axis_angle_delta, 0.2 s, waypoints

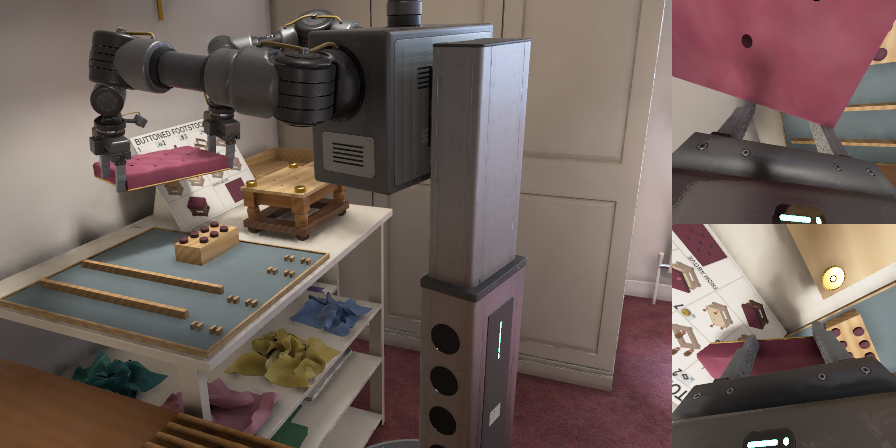R 677 -38 211, 24 -4 -97, -96 12 -24, 75. L 717 260 212, 24 -3 -97, -96 14 -24, 75. Base. Camera -615 974 575, 62 -71 -33, -76 -65 -3

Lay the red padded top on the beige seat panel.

right position: -0.3 -0.4 0.1; rotation: 0.63 -0.51 0.59 0.9
left position: -0.7 -1.3 0.2; rotation: -0.45 -0.03 0.89 1.1
base: 0.0 0.0 0.0
